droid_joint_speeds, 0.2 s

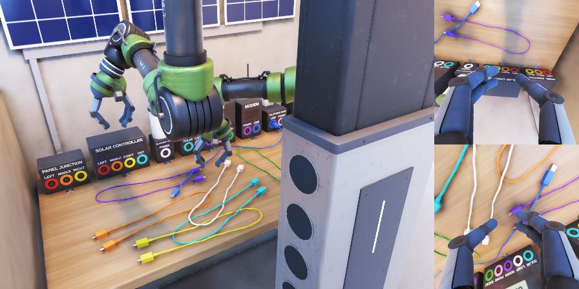R joints -49 5 80 -14 -111 -16, 361 53 77, 18 12 -98, 40 90 19, 30, tips 0 -24 145, 12 23 147, -12 23 147. L joints 1 -5 116 -40 -97 -97, 458 297 233, 17 0 -98, 0 100 0, 29, tips 0 24 146, 12 -22 147, -12 -22 147. Torso joints 785. Base. Camera -451 439 584, 80 -41 -45, -47 -88 -4

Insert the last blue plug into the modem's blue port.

[-0.25, 0.29, -0.44, -0.68, 0.11, -1.21, 0.76, 0.000, 0.000, 0.000, 0.000, 0.000, 0.000, 0.000, 0.000, 0.000, 0.00, 0.00, 0.00, 0.00, 0.00, 0.00, 0.77, 0.000, 0.000, 0.000, 0.000, 0.000, 0.000, 0.000, 0.000, 0.000, 0.000, 0.000, 0.000, 0.00]
